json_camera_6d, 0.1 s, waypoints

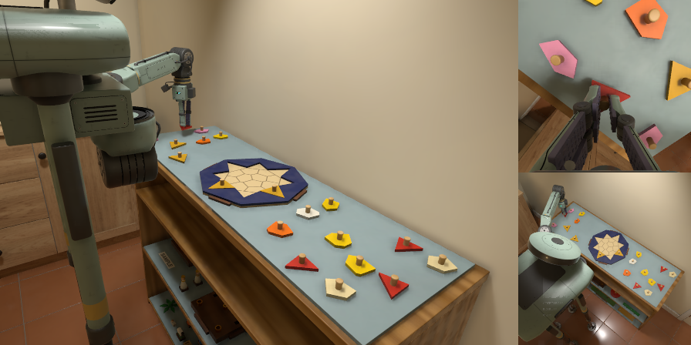R -301 -205 1378, -5 91 41, -19 39 -90, 11. Base. Camera 457, 5 -91 -41
{"arm": {"position": [-0.301, -0.205, 1.378], "rotation": [0.980, 0.121, -0.158, -0.193, 0.390, -0.900], "gripper": 0.011}, "base": [0.000, 0.000, 0.000]}

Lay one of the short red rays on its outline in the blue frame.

{"arm": {"position": [-0.287, -0.208, 1.361], "rotation": [0.976, 0.127, -0.175, -0.212, 0.387, -0.897], "gripper": 0.000}, "base": [0.000, 0.000, 0.000]}
